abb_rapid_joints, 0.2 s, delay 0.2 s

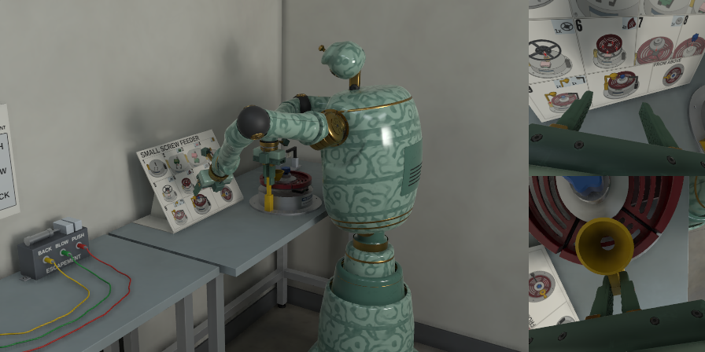R joints 98 -10 -95 92 -124 104 159, 353 127 122, 0 -1 -100, -100 -1 0, 11. L joints -16 108 -6 126 36 -16 -115, 478 340 124, 65 -33 -68, -45 -89 -1, 70. Torso joints 284. Base. Camera -764 1918 784, 51 -81 -29, -84 -54 0
T_ROB_R: MoveAbsJ [98.1,-10.0,-94.6,91.5,-124.3,103.9,158.7], vmax, fine, tool0;
T_ROB_R: g_MoveTo 11.5;
T_ROB_L: MoveAbsJ [-16.0,108.4,-5.6,126.2,36.1,-15.7,-114.7], vmax, fine, tool0;
T_ROB_L: g_MoveTo 70.2;
Set_torso [284.0];
Set_base [0.0,0.0,0.0];

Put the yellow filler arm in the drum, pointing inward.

T_ROB_R: MoveAbsJ [98.1,-9.9,-94.6,91.7,-124.3,103.9,158.8], vmax, fine, tool0;
T_ROB_R: g_MoveTo 26.5;
